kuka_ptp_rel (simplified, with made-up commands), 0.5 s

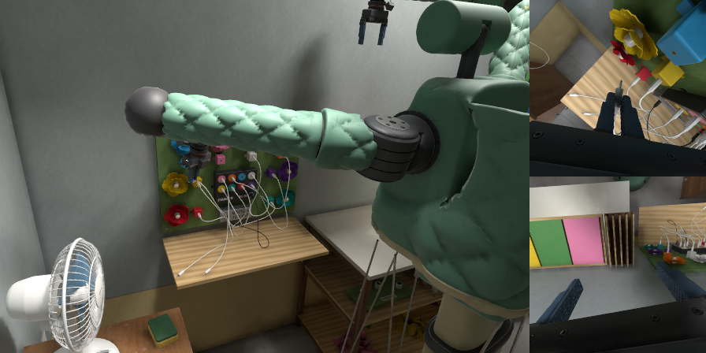R joints -18 135 40 101 -46 93 -144, 659 -337 884, 0 0 -100, 0 100 0, 110. L joints 101 55 -120 100 77 -63 -109, 836 397 336, 26 10 -96, 37 -93 0, 10. Torso joints 901. Base. Camera -402 910 906, 76 -53 -38, -56 -83 5

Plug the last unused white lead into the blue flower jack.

R: PTP_REL {A1 -0.14, A2 0.04, A3 -0.01, A4 -0.11, A5 -0.02, A6 -0.04, A7 -0.07}
L: PTP_REL {A1 1.12, A2 5.05, A3 0.56, A4 3.48, A5 -8.98, A6 15.56, A7 -21.58}
L: GRIP(0.5)
